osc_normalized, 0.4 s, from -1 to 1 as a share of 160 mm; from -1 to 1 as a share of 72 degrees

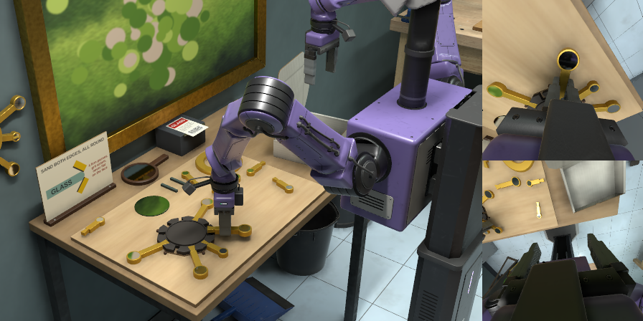R 350 -80 333, 0 0 -100, 0 -100 0, 94. L 363 317 44, 0 0 -100, -61 79 0, 15. Base. Camera -486 1319 1035, 53 -67 -52, -78 -62 -1

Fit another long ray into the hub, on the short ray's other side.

[0.000, 0.000, 0.000, 0.000, 0.000, 0.000, -1.00, -0.001, 0.001, -0.082, 0.000, 0.000, 0.000, 1.00, 0.000, 0.000, 0.000]
